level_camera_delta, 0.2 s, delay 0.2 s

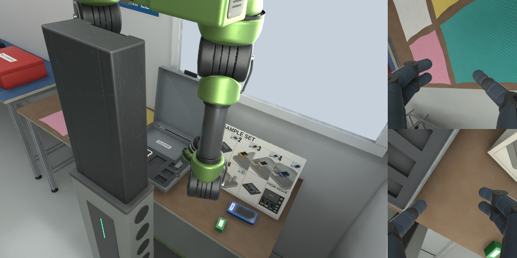R 53 892 861, -1 100 1, 99 1 15, 77, tips 0 -48 145, 12 46 146, -12 47 147. L -458 797 1165, -27 81 52, 39 58 -71, 60, tips 0 39 146, 12 -38 147, -12 -38 147. Base. Camera 982, 5 59 81, 100 -9 0

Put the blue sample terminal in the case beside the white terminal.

R587508447503466496502t500499500i500501500m500501500 L500500500500500500499t500500500i500500500m500500500
